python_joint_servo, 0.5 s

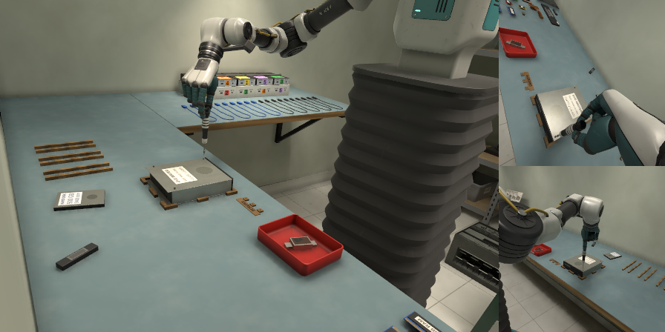R joints -6 55 112 65 -61 -12, 416 -374 972, -2 3 -100, 88 48 0, 5, tips 15 32 124, 16 60 125, 6 44 66, -10 40 59, -20 38 54. Torso joints 456. Base. Camera 968 363 1226, -65 -65 -40, -73 67 9
arm.servo_j([-0.102, 0.965, 1.960, 1.126, -1.069, -0.204])
arm.gripper.move(0.005)
arm.move_thumb(0.015, 0.032, 0.124)
arm.move_index(0.016, 0.060, 0.125)
arm.move_middle(0.006, 0.044, 0.066)
arm.move_ring(-0.010, 0.040, 0.059)
arm.move_little(-0.020, 0.038, 0.054)
torso.move(0.456)
base.move(0.000, 0.000, 0.000)

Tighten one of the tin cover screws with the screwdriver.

arm.servo_j([0.345, 0.731, 1.557, 1.391, -1.790, -1.222])
arm.gripper.move(0.000)
arm.move_thumb(0.017, 0.043, 0.121)
arm.move_index(0.017, 0.050, 0.122)
arm.move_little(-0.019, 0.039, 0.054)
